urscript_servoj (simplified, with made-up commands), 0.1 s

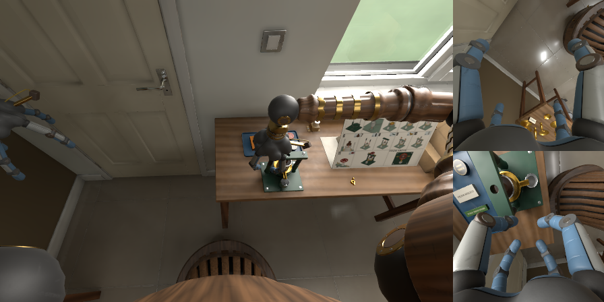R joints 53 84 -108 133 73 -81 -38, 477 -179 180, 0 -1 -100, -50 87 -1, 63, tips 0 -43 180, 39 0 179, 0 39 179, -39 0 179. L joints -90 -66 109 111 73 -115 103, 500 609 315, 0 0 -100, 0 -100 0, 195, tips 0 110 179, 110 0 179, 0 -110 179, -110 0 179. Torso joints 384. Base. Camera 104 -2 855, 54 -3 -84, -5 -100 0
right: servoj([0.9303, 1.4671, -1.8930, 2.3174, 1.2688, -1.4180, -0.6658])
right: rq_move(173)
right: set_thumb([0.000, -0.043, 0.180])
right: set_index([0.039, 0.000, 0.179])
right: set_middle([0.000, 0.039, 0.179])
right: set_ring([-0.039, 0.000, 0.179])
left: servoj([-1.5703, -1.1555, 1.9085, 1.9402, 1.2717, -2.0125, 1.8006])
left: rq_move(0)
left: set_thumb([0.000, 0.110, 0.179])
left: set_index([0.110, 0.000, 0.179])
left: set_middle([0.000, -0.110, 0.179])
left: set_ring([-0.110, 0.000, 0.179])
set_torso([0.384])
set_base([0.000, 0.000, 0.0000])

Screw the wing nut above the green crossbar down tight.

right: servoj([0.8950, 1.4598, -1.8745, 2.2647, 1.2828, -1.4168, -0.6827])
right: rq_move(180)
right: set_thumb([0.000, -0.039, 0.179])
left: servoj([-1.5714, -1.1557, 1.9081, 1.9389, 1.2714, -2.0121, 1.8005])
